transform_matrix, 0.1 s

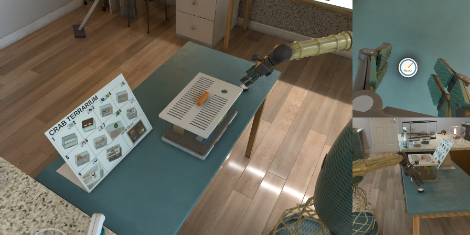R 652 -421 88, 57 1 -82, 2 -100 0, 71. Base. Camera 303 890 1102, 36 -61 -71, -86 -51 0
matrix: 0.823 0.025 0.567 0.652 0.022 -1.000 0.012 -0.421 0.567 0.002 -0.823 0.088; gripper: 0.071
base: 0.000 0.000 0.000

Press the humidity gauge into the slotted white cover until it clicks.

matrix: 0.823 0.025 0.567 0.653 0.022 -1.000 0.012 -0.421 0.567 0.002 -0.823 0.088
